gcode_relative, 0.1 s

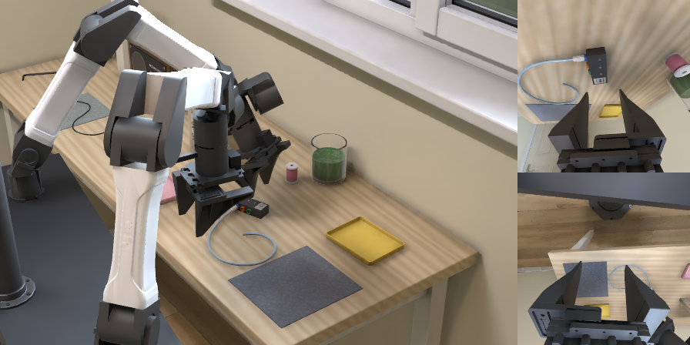R 272 -42 171, -1 -1 -100, 1 100 -1, 75. L 502 158 65, 28 -36 -89, 87 48 8, 54. Camera -184 -1215 1008, 39 77 -51, 89 -45 -1

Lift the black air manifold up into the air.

T2 G91 G1 X-1.9 Y-1.6 Z-7.5 A-0.3 B1.0 C-0.5 S54.0
